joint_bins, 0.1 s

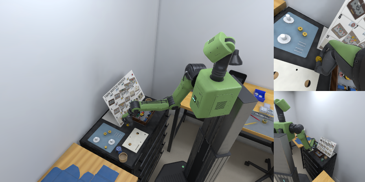R joints 6 14 92 -84 53, 466 -272 940, -14 27 -95, 60 -75 -30, 10, tips 18 30 107, 18 63 108, 6 45 63, -10 43 56. Torso joints 926. Base. Camera 629 695 2147, -17 -74 -66, -98 21 2

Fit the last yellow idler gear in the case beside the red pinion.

124 132 133 122 141 0 128 128 128 128 128 128 128 128 128 128 128 128 128 128 128 128
